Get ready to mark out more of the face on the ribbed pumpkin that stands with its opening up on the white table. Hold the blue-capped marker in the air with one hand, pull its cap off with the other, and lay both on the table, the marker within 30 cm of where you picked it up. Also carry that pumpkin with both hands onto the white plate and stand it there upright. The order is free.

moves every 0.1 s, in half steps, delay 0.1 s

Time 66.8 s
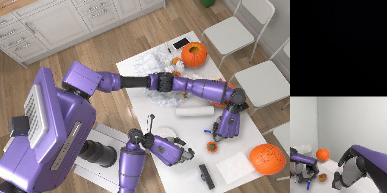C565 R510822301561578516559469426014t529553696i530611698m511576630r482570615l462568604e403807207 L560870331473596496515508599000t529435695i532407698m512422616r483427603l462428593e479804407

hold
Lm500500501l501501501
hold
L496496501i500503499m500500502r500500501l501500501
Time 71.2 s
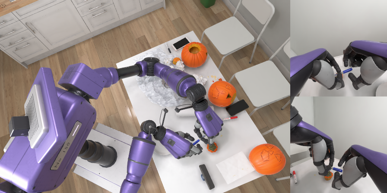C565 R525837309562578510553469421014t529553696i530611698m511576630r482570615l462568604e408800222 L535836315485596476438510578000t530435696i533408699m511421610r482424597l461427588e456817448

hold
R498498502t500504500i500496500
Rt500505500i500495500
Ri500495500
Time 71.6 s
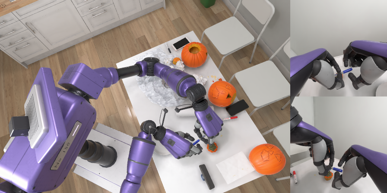C565 R525837309562578510553469421010t529556696i530609698m511576630r482570615l462568604e408800222 L535836315485596476438510578000t530435696i533408699m511421610r482424597l461427588e456817448

Ri501495500
Rt501502500i501495500
Ri501494500
Rt500503500i500494500
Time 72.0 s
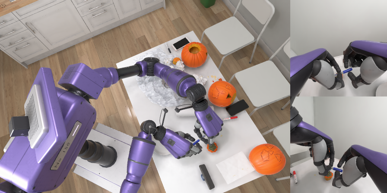C565 R525837309562578510553469421004t530559696i531603698m511576630r482570615l462568604e408800222 L535836315485596476438510578000t530435696i533408699m511421610r482424597l461427588e456817448

Rt499503500i500494500
Rt500503500i501494500
Rt500504500i501494500
Rt500504500i500498499 Lt504487494
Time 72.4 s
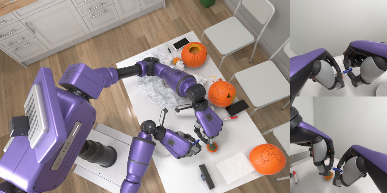C565 R525837309562578510553469421000t529563696i532596699m511576630r482570615l462568604e408800222 L535836315485596476438510578000t530435696i533408699m511421610r482424597l461427588e456817448

Rt500504500
Rt500500499i500498499
Rt501502499i501494498m499500498r500500498l501500498
Rm500500495r500501496l501501497
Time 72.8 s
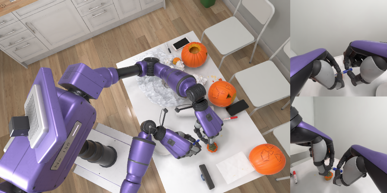C565 R525837309562578510553469421000t529564696i532595698m511576629r483570615l463568604e408800222 L535836315485596476438510578000t530435696i533408699m511421610r482424597l461427588e456817448

Rm500500495r500500495l501501496
Rt501504498i501494498m500500495r500501495l501501496 Lt504486493i501509496
Rt501505498m500500495r500501495l500501496 Lt504484492i501511495
Rt501506498i501493497m500500495r500501496l500501496 Lt505481490i502513493
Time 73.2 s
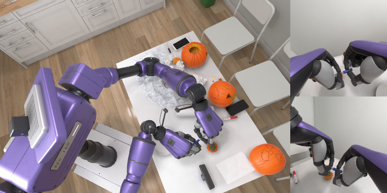C565 R525837309562578510553469421000t530564696i532594699m511576623r483571609l463570598e408800222 L535836315485596476438510578000t530435696i532408699m511421610r482424597l461427588e456817448

Rt500507497m500500495r500501496l500501497 Lt505479489i503515492
Ri501492496m500501496r500501496l501501497 Lt506477488i504518490
Rt501508497m500501496r499502497 Lt505475487i503520489
Ri501491496 Lt505475487
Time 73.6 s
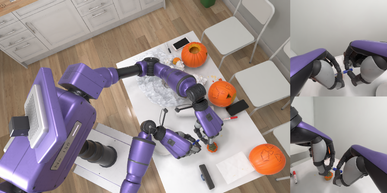C565 R524837309562578510553469421000t529564696i532594699m512577617r483572604l463571594e408800222 L535836315485596476438510578000t531433695i538407700m511421610r482424597l461427588e456817448

Rt501510496m500500499 Li498521487
R498500498i502491495m500500501 Lt505478490i496525484
R495498497t502511495i502490495 L500498502t502483494i498521486
R491498496t502512495m500500499r500501498l500500499 L503498503
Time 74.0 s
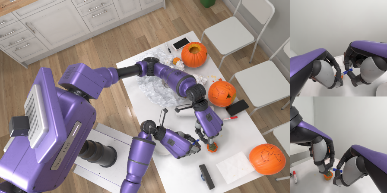C565 R524837309562578510553469421000t529564696i532594699m512577616r482573604l462572594e408800222 L535836315485596476438510578000t527427692i533409699m511421610r482424597l461427588e456817448

R487498495m500501496r500501497l500501497 L503498505
R484498493m500501495r500501496l500501496 L506498507t505483493
R486498493m500501496r500502496 L506498507
R491498496t502513495i502489494 Lt505486494i503519487m500499498r500499498l500499499
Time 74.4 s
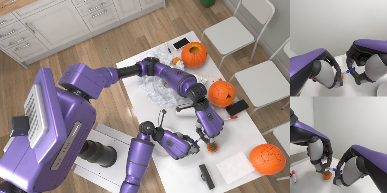C565 R522837307562578510553469421000t529564696i532594699m512578611r483574599l461573590e407802219 L536836316485596476438510578000t527427692i533409699m511421610r482424597l461427588e456817448

Rt502514494i502487493 Lt504490496i502515490m500499495r500498496l500498497
Rt502512495i502490494m500501499r499501499l501501499 Lt503495498i502510493l500498497
Lt503499500i502506495m500499497r500499497l499499498
Lt503502500i501502496m500500501r500501500l500501501
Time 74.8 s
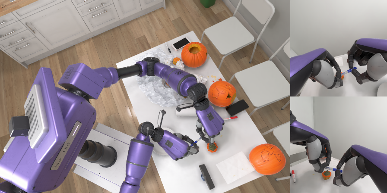C565 R521837307562578510553469421000t529564696i532594699m512579610r482575598l461574589e407802219 L537836316485596476438510578000t527428692i533409698m511420605r482423594l460424585e456817448

Lt502510502i500491499m500504511r501504509l501502505
Lt501517503i498482500m500504520r501507514l503507513
Lt500517503i498482502m500502520r501504519l502506517
Lt500509502i498490501m500501513
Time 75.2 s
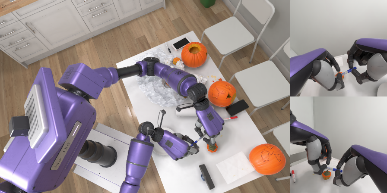C565 R521837307562578510553469421000t529564696i532594699m512579610r482575598l461574589e407802219 L537836316485596476438510578009t529443695i532392698m511424624r484430609l462431598e456817448

Lm499500506r500499506l501500506
Lt500499500i499501500r499500502
hold
hold
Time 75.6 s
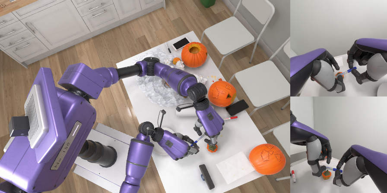C565 R521837307562578510553469421000t529564696i532594699m512579610r482575598l461574589e407802219 L537836316485596476438510578012t529445695i530390699m511424629r483430615l462431604e456817448

Lt501499500l501500500
hold
Lt500499500
L496498501
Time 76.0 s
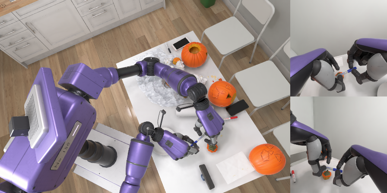C565 R521837307562578510553469421000t529564696i532594699m512579610r482575598l461574589e407802219 L537836316485596476438510578011t529445695i530390699m511424629r483430616l463431604e456817448

L494500499498502500500
L492504500498504502500
L489506498498504502500t500499500
L487508497498504502500
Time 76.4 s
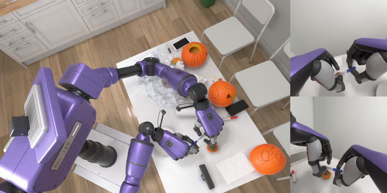C565 R521837307562578510553469421000t529564696i532594699m512579610r482575598l461574589e407802219 L535837316484596476439510579011t529444695i530390699m511424629r483430616l463431604e456817448

L485508497497506503500
L485508497497506505500
L487508499497504505500
L489506498498504502500
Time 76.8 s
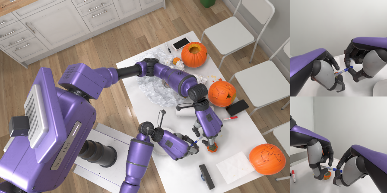C565 R522837307562578510553469421000t529564696i532594699m512579610r482575598l461574589e407802219 L532839315480595474442510581010t529444695i530390699m511424629r483430616l463431604e455819448

L492504500
hold
hold
L498498500
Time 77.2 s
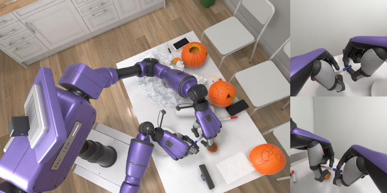C565 R521837307562578510553469421000t529564696i532594699m512579610r482575598l461574589e407802219 L532840315480595474443510582010t529444695i530390699m511424629r483430616l463431604e454819448

hold
Rt503512494i502490495
Lt500496501i500504500
hold
Lt500497500i500504499
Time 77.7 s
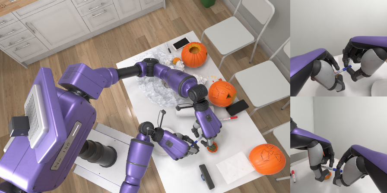C565 R521837307562578510553469421000t529564696i532594699m512579610r482575598l461574589e407802219 L532840315480595474443510582006t529441696i531392699m511424629r483430616l463431604e455819448

Lt500498500i500504500
Lt500498500i500504500
Lt500498500
Lt500497499i501505499
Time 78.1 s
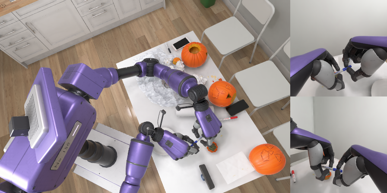C565 R521837307562578510553469421000t529564696i532594699m512579610r482575598l461574589e407802219 L532840315480595474443510582002t529438696i531396699m511424629r483430616l463431604e455819448

hold
Lt500497500i501504500
Li501503500
Lt500497500i500503500
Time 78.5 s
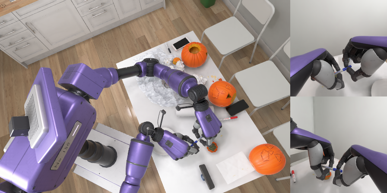C565 R521837307562578510553469421000t529564696i532594699m512579610r482575598l461574589e407802219 L532840315480595474443510582000t529435696i532400699m510424629r483430616l463431604e455819448

Lt500501500i500500499
Lt501492496i501509495m500500497r500500497l500500498
Lt502484492i503517490m500501494r500500495l501500495
Lt503479490i504521488r500500495
Li503520489m500500494r500500495l501499496
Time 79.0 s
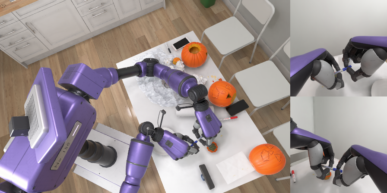C565 R521837307562578510553469421000t530564696i532594699m512579610r482575598l461574589e407802219 L532840315480595474443510582000t530433694i533402697m511425625r483430612l463431601e455819447

R498498498 Lt502481493m500500494r500499495l501499496
Rt502515493i502488494 Lt502482493i500521490m501500495r499499495l501499496
Rt502513494i501490495m500500499r500501499l500500499 Lm501500495r499499495l501499496
R498498500t502512495i501491496 Lm501500495r499499495l500499496
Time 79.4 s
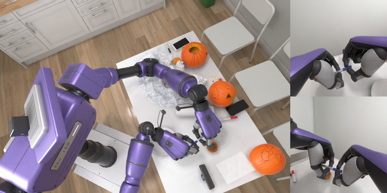C565 R521837307562578510553469421000t530564696i532594699m512579610r482575598l461574589e407802219 L531840315480595474443510582000t529432694i532403697m511425618r483429606l463430596e455819447

Ri501490495r500500499l501500500 Li504520489m500500495r500499495l500499496
Lm500499496r500499496l500499496
Rt502514494i502489495 Lm500498497r500498497l500499497
Rt502516493i502487493
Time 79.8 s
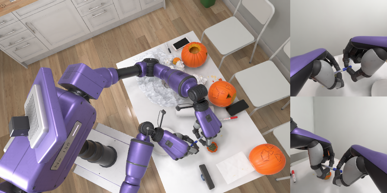C565 R521837307562578510553469421000t530564696i532594699m512579609r482576597l461574588e407802219 L532840315480595474443510582000t530432694i534403698m512424612r483429600l462428590e455819447

Lm500498498r499497498l500499499
Rt501507497i501494497
Rt500499500i500501500l500500501
Rt500498500i500502500l500500501
Rt500497500i499504500l501500500
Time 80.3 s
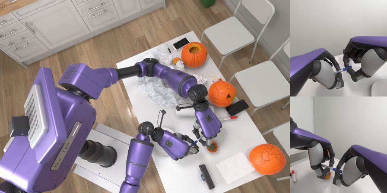C565 R521837307562578510553469421000t530563696i532594699m512579609r482576597l461574589e407802219 L532840315480595474443510582000t530432694i534403698m512421610r482426598l461427589e455819447

Rt500496500i499505500l501500500
Rt500495500i499508500m500499503r500499503l501499503
Rm499497512r500496511l501496508
Rt499497499m499498515r500497507l502494508
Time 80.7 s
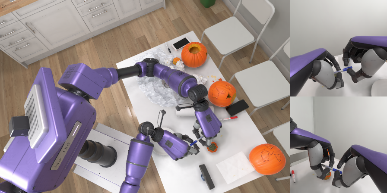C565 R521837307562578510553469421006t530557696i531601699m512578611r483575600l461573591e407802219 L532840315480595474443510582000t529432694i534403698m512421610r482426598l461427589e455819448

Ri500501499m500496509r500495507l501499506
Rt499500499m500500509r500497506l501501505
Rm500500504l501500506
Rm500500504r500500504
